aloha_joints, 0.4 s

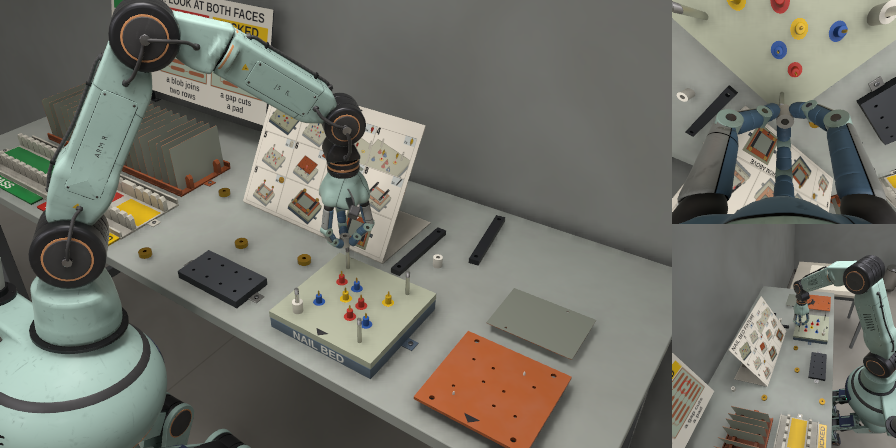R joints 39 15 104 8 53 -151, 351 -286 117, -1 0 -100, -30 95 0, 14, tips 0 -14 146, 13 8 146, -14 8 145. Torso joints 179. Base. Camera -471 -911 853, 65 51 -56, 60 -80 -4
[0.675, 0.270, 1.810, 0.140, 0.921, -2.629, 0.10, 0.000, -0.014, 0.146, 0.013, 0.008, 0.146, -0.014, 0.008, 0.145, 0.179, 0.000, 0.000, 0.000]

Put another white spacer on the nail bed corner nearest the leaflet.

[0.661, 0.307, 1.795, 0.130, 0.907, -2.611, 0.00, 0.000, -0.005, 0.141, 0.001, 0.000, 0.138, -0.002, 0.001, 0.139, 0.179, 0.000, 0.000, 0.000]
